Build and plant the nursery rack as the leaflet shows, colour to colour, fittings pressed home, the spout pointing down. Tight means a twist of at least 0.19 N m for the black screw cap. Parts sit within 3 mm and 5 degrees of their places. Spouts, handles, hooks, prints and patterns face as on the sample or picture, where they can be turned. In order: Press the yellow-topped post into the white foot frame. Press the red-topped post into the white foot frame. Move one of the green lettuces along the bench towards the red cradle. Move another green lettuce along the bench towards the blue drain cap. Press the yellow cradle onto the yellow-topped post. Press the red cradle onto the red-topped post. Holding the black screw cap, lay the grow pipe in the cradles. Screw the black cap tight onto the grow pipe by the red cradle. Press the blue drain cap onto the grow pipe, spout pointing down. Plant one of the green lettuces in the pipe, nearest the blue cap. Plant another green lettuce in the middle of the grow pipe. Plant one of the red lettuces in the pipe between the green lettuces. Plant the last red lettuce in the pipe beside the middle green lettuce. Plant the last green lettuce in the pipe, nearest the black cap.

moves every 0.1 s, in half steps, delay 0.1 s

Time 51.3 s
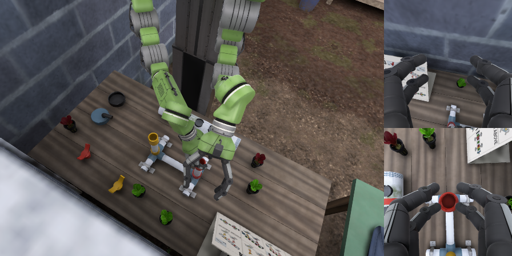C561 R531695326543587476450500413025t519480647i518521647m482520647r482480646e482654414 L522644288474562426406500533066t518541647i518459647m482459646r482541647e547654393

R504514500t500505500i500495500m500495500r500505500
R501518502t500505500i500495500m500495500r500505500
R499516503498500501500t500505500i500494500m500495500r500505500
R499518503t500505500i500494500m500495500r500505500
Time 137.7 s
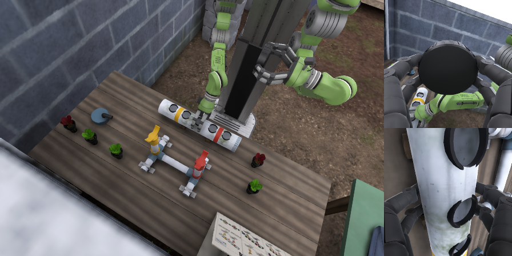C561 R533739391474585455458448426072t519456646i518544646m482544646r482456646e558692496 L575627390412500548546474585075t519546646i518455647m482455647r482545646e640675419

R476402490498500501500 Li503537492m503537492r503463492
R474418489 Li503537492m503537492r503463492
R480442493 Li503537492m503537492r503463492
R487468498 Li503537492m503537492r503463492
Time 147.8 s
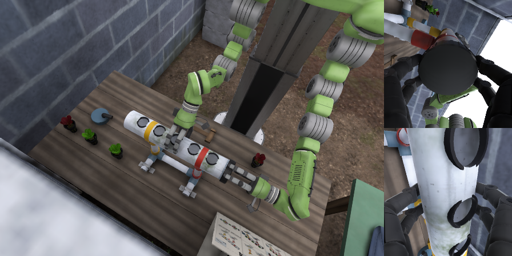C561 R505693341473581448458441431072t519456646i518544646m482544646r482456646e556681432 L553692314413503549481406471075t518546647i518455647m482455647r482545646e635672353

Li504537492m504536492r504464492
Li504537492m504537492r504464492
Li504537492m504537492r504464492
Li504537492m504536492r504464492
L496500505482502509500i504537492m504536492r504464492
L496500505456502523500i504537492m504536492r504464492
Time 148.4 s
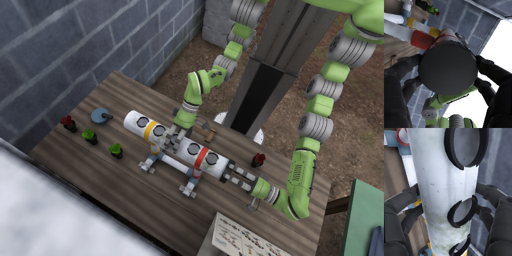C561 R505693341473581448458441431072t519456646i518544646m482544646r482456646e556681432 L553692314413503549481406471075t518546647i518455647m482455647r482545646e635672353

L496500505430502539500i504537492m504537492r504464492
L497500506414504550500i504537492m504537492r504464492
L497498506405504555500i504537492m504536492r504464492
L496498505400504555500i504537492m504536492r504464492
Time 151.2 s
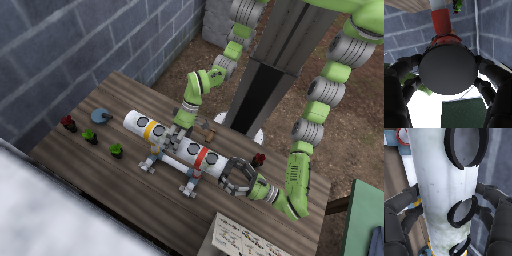C561 R504693341473581448458441431072t519456646i518544646m482544646r482456646e556681432 L552691314413503549452472417075t518546646i518455647m482455647r482545646e635686355

L498500505495500503500i504537492m504536492r504464492
Li504537492m504536492r504464492
Lt499479498i503534494m503533494r503467494
L497500504t499490500i502516499m502515499r502485499
Lt500501500i500500501m500500501r500500501
Li500499500m500499500r500501500
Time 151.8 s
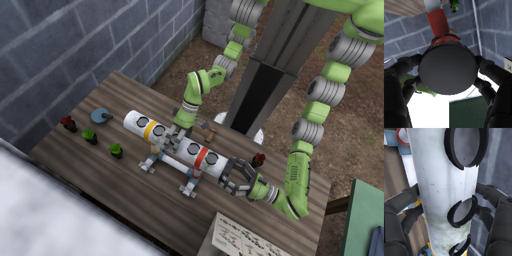C561 R504693341473581448458441431072t519456646i518544646m482544646r482456646e556681432 L552692314413503549453467418077t518547647i518454647m482454647r482546646e635686355

Lt500501500i500499500m500499500r500501500
Lt500501500i500498500m500499500r500501500
Lt500503500i500497500m500497500r500503500
Lt500504500i500496500m500495500r500504500
Lt500503500m500496500
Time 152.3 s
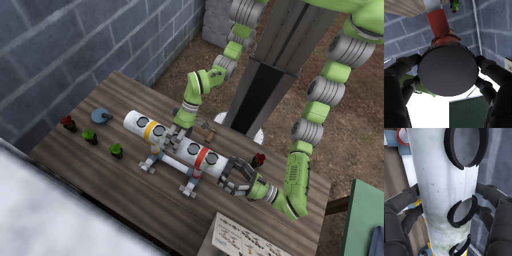C561 R504693341473581448458441431072t519456646i518544646m482544646r482456646e556681432 L552692314413503549452467418082t518549647i518451647m482452647r482549647e635686355

Lt500501500m500498500r500501500
hold
L501498502518500491500t500503500i500497500m500497500r500503500
L501498502543500475500t500503500
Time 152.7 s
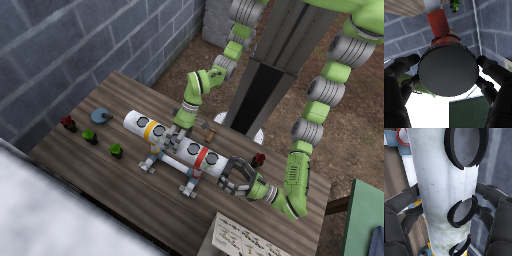C561 R504693341473581448458441431072t519456646i518544646m482544646r482456646e556681432 L552692314413503549452468418088t518552647i518448647m482448647r482552646e635686355

L503498501570498461500
L503498501586496450500
L501500502595496445500
L501498502597496444500
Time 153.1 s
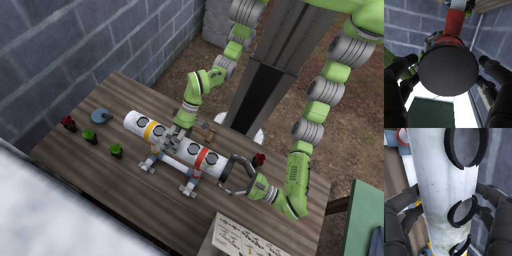C561 R504693341473581448458441431072t519456646i518544646m482544646r482456646e556681432 L552692314413504549453528416093t518555647i518446647m482446647r482554647e635685355

L502500504598496446500
L503500501598496446500
L503498501600496445500
L501498502599498443500
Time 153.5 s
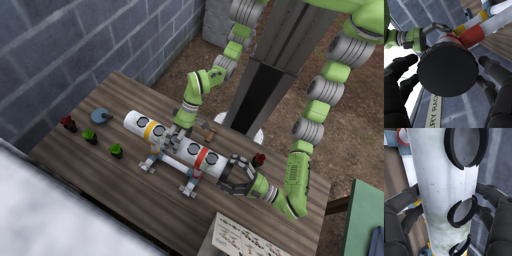C561 R504693341473581448458441431072t519456646i518544646m482544646r482456646e556681432 L552692314413503549480589459093t518555647i518446647m482446647r482554647e635685355

L501500502597498444500
L501498502597496444500
L503498501597496444500
L503498501600496445500
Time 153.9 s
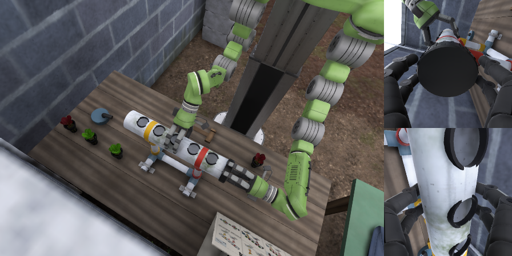C561 R504693341473581448458441431072t519456646i518544646m482544646r482456646e556681432 L552692314413504550520594528093t518555647i518446647m482446647r482554646e635683355

L501500502600496445500
L502500504597496444500
L501498502597496444500
L501498502599496443500
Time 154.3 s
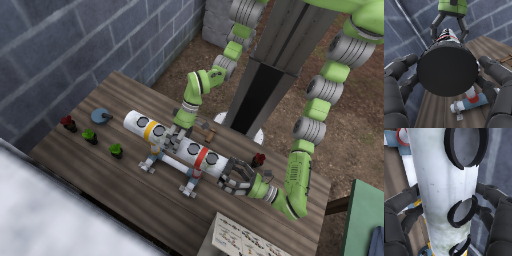C561 R504693341473581448458441431072t519456646i518544646m482544646r482456646e556681432 L552692314413504550547539579093t518555647i518446647m482446647r482554646e635681355

L501498502600496445500
L501498502598496446500e498492496
L503498501597496444500
L503498501597496444500
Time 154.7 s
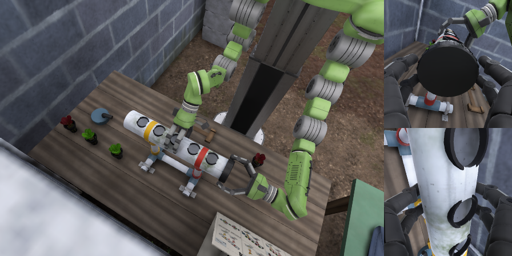C561 R504693341473581448458441431072t519456646i518544646m482544646r482456646e556681432 L552692314413503550546469583093t518555647i518446647m482446647r482554646e635679354

L503500501599496443500
L502500504599496443500
L501498502597496444500
L501498502598496446500
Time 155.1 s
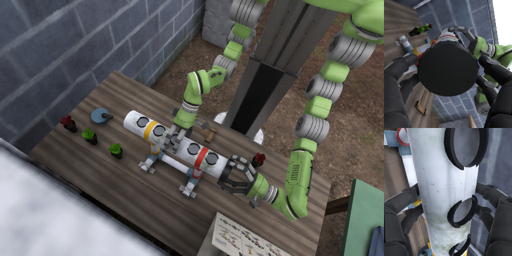C561 R504693341473581448458441431072t519456646i518544646m482544646r482456646e556681432 L552692314413504550513405530093t518555647i518446647m482446647r482554646e635676354

L501498502586496452500
L501500502570498461500t500497500r500499500
L501500502552498470500t500496500i500502500m500502500r500497500
L503498501540498477500t500489500i500512500m500512500r500487500
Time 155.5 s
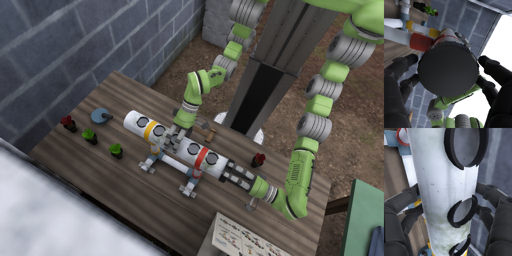C561 R505693341473581448458441431072t519456646i518544646m482544646r482456646e556681432 L552692314413503550484404478092t518554647i518446647m482446647r482554646e634672353

L504498503524500485500t500499500i500502500m500502500r500498500
L502498504511500494500
L501500502t500504500r500504500
Li500500499m500500499r500499500
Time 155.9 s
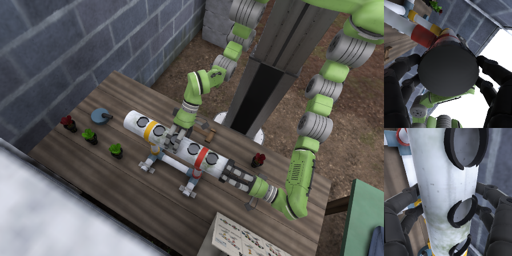C561 R505693341473581448458441431072t519456646i518544646m482544646r482456646e556681432 L552692314413503549473413459085t518550647i518449647m482449647r482550647e634671353

Lt500496500i500504500m500504500r500495500
Lt500494500i500505500
Li500505500m500505500r500495500
Lt500501500i500505500m500505500r500501500
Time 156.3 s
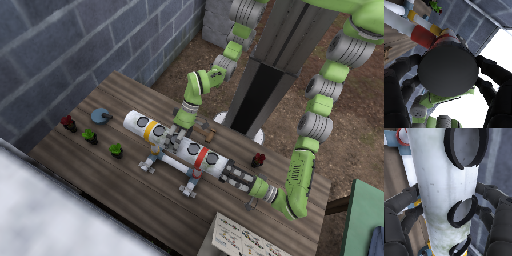C561 R505693341473581448458441431072t519456646i518544646m482544646r482456646e556681432 L552692314413503549474413459079t518548647i518452647m482452647r482548647e634671353

Li500502500m500501500r500498500
Lt500491499i500515499m500514499r500483499
Lt500480498i500529496m500528496r500469496
Lt500475497i500537493m500536493r500462493
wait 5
L504498500
hold
hold
L503498501475502513500
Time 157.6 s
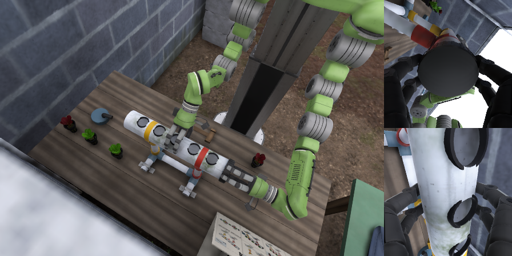C561 R505693341473581448458441431072t519456646i518544646m482544646r482456646e556681432 L552692314413503549474413459075t519546647i518455647m482455647r482546646e634671353

L503498501448502530500
Ri501442475m501442475r501560476 L503498501423502543500
L503498501409504551500
L503498501402504554500
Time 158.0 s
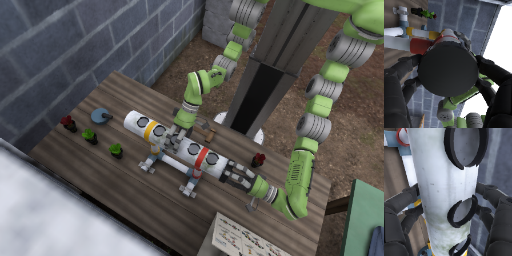C561 R505693341473581447458441431072t519456646i518544646m482544646r482456646e556681432 L552692314413503549495400498075t519546647i518455647m482455647r482546646e635673353

L503498501401504557500
L504498503401504557500
L503498501401504557500
L501498502401504557500
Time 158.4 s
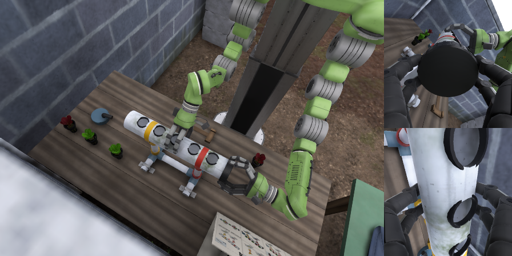C561 R505693341473581447458441431072t519456646i518544646m482544646r482456646e556681432 L552692314413503550533429562075t519546647i518455647m482455647r482546647e635677354

L501498502401504557500
L504498503401504557500
L503498501400504555500
L501500502400504555500
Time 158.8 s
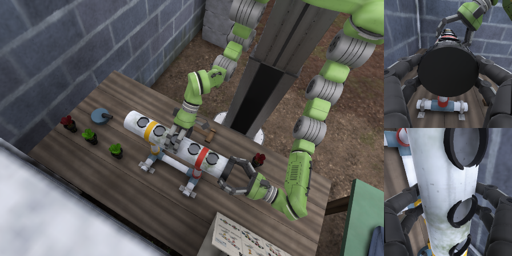C561 R505693341473581447458441431072t519456646i518544646m482544646r482456646e556681432 L552692314413503550550503587075t519546647i518455647m482455647r482546647e635680354

L501500502401504557500
L504500503403504556500
L503500501403504556500
L501500502401504557500
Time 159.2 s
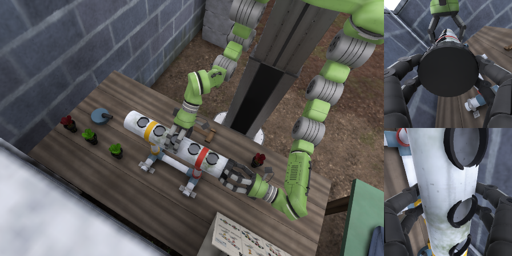C561 R505693341473581447458441431072t519456646i518544646m482544646r482456646e556681432 L552692314413504549535575556075t519546647i518455647m482455647r482546646e635683355

L501500502401504557500
L503500501401504557500
L503500501403504556500
L501500502403504556500
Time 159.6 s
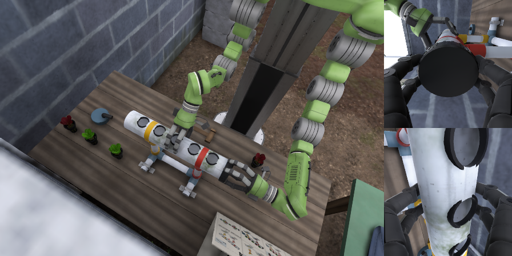C561 R505693341473581447458441431072t519456646i518544646m482544646r482456646e556681432 L552692314413504550498599489075t519546647i518455647m482455647r482546646e635684355

L501500502401504557500
L501500502401504557500
L501500502401504557500
L501500502403504556500
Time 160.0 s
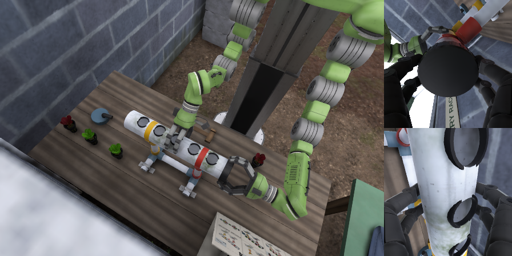C561 R505693341473581448458441431072t519456646i518544646m482544646r482456646e556681432 L551692314413504550462560430075t519546647i518455647m482455647r482546646e635685355

L501500502405504555500
L503500501421504547500
Rt499538491i501442475m501442475r501560476 L503498501437502536500
Ri501442475m501442475r501560476 L501498502453502527500
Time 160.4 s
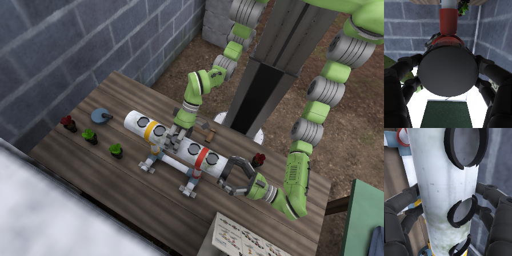C561 R505693341473581447458441431072t519456646i518544646m482544646r482456646e556681432 L551692314413503550450493413075t519546647i518455647m482455647r482546646e635685355

Ri501442475m501442475r501560476 L501498502466502521500
L503498501481502510500
hold
Ri501442475m501442475r501560476
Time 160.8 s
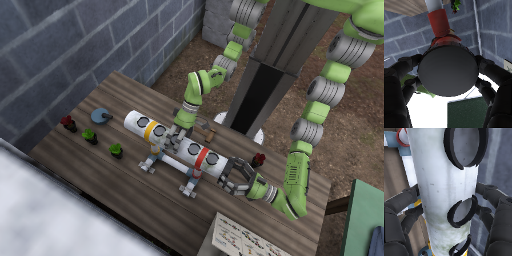C561 R505693341473581447458441431072t518456646i518544646m482544646r482456646e556681432 L551692314413504549452469418075t519546647i518455647m482455647r482546646e635686355

Ri501442475m501442475r501561476
Lt499483498i501527496m501527496r501472496
Lt500494500i500509500m500509500r500490500
Lt500501500i500499500m500499500r500501500
Lt500501500i500499500m500499500r500501500
Lt500502500i500499500m500499500r500501500
Lt500502500i500498500m500498500r500502500
Lt500504500i500496500m500496500r500504500
Li500495500m500496500r500504500
Lt500502500i500497500r500502500
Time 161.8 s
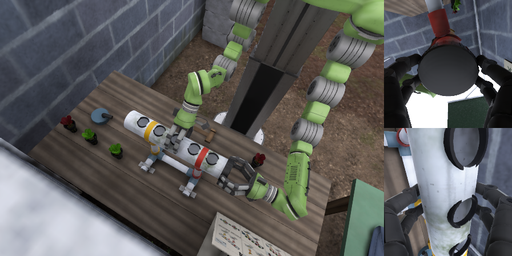C561 R505693341473581448458441431072t518456646i518544646m482544646r482456646e556681432 L552692314413504550452470418085t519551647i518450647m482450647r482551647e635686355

hold
L499500503504500498500t499501500i500498500m500498500r500501500
L499500503525498487500t499503500i500497500m500497500r500503500
L501498502550498471500
L501498502575498458500
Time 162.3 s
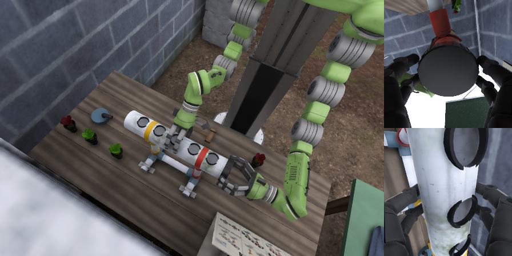C561 R505693341473581448458441431072t518456646i518544646m482544646r482456646e556681432 L551692314413503549451477416090t518553647i518447647m482447647r482553647e635686355

L501498502589496450500
L501500502595496445500
L501498502597496444500
L501498502599496443500
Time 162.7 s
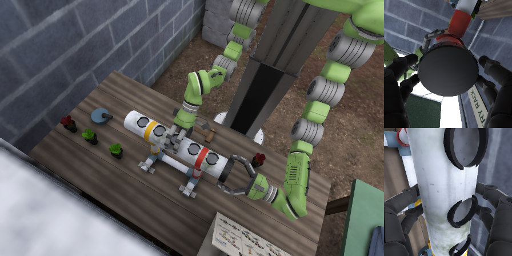C561 R505693341473581448458441431072t518456646i518544646m482544646r482456646e556681432 L551692314413503549455535418093t518555647i518446647m482446647r482555647e635685355

L499500503600496445500
L499498503600496445500
L502500504599498443500
L501498502597498444500
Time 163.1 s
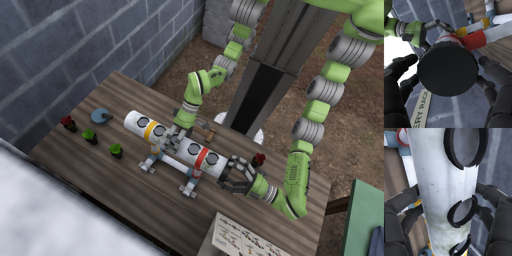C561 R505693341473581448458441431072t518456646i518544646m482544646r482456646e556681432 L551692314413503549489596474093t518555647i518446647m482446647r482555647e635684355

L501498502597496444500
L501498502599496443500
L501498502600496445500
L501500502598496446500
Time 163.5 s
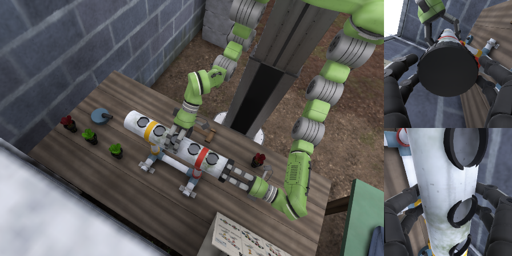C561 R505693341473581448458441431072t518456646i518544646m482544646r482456646e556681432 L551692314413504550528586543093t518555647i518446647m482446647r482555647e635683355

L501500502597496444500
L501498502597496444500
L501498502599496443500e499494498
L499500503599496443500
